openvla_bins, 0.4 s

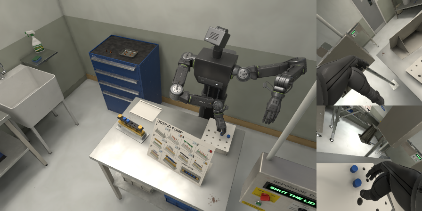R 448 179 1457, 5 69 73, 24 70 -67, 35, tips 13 16 104, 20 63 106, 5 63 105, -8 34 56, -18 33 50. L 605 55 1144, 5 69 72, 50 -65 58, 81, tips 13 10 103, 18 -89 104, 3 -90 105, -11 -90 102, -24 -88 86. Base. Camera 2197, -5 -69 -72

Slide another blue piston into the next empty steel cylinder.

134 132 131 128 128 127 109 128 128 128 128 128 128 128 128 128 128 128 128 128 128 128 128 128 128 128 128 128 255 128 128 128 128 128 128 128 128 128 128 128 128 128 128 128 128 128 128
